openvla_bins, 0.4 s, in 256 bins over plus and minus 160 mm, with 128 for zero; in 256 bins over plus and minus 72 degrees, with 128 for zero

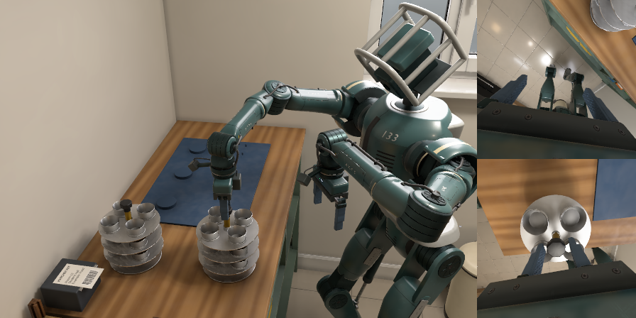R -35 141 1365, 4 85 53, 8 -53 84, 46. L 235 139 1289, 4 86 51, -30 -48 82, 110. Base. Camera 1021, -4 -86 -51

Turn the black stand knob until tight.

128 128 128 125 55 83 107 128 128 128 128 128 128 255 128 128 128
